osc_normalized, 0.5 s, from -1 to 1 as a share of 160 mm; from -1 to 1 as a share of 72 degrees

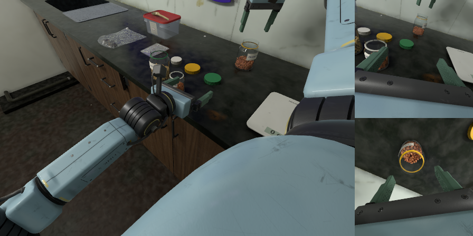R 360 -757 164, 10 -8 -99, 67 74 1, 88. L 340 -381 92, 12 -97 -20, -99 -13 1, 110. Camera 77 -56 409, 48 -48 -74, -71 -71 0

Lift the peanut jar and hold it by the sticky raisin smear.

[-0.018, -0.005, -0.239, 0.000, 0.000, 0.000, -0.60, 0.000, 0.000, 0.000, 0.000, 0.000, 0.000, -1.00]
